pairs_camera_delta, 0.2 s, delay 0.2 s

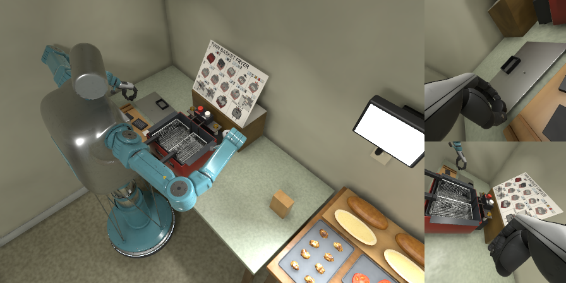R 66 32 1259, 1 62 78, -3 -78 62, 0, tips 21 44 81, 17 48 124, 6 44 75. L -523 -284 1824, 1 63 78, -83 43 -35, 25, tips 15 -27 124, 21 -67 125, 4 -67 125. Base. Camera 2139, -1 -62 -78

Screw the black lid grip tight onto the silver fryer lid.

R: position x=+0 y=+0 z=+0 thumb thumb_x=+0 thumb_y=+0 thumb_z=+0 index index_x=+0 index_y=+1 index_z=+0 middle middle_x=+0 middle_y=+0 middle_z=+0 | L: position x=+94 y=+20 z=-6 rotation rx=+0.6 ry=-15.6 rz=-19.6 grip=-15 thumb thumb_x=+3 thumb_y=-23 thumb_z=-7 index index_x=-1 index_y=+16 index_z=-5 middle middle_x=+0 middle_y=+8 middle_z=-3 | base forward=+0 left=+0 turn_left=+0.0
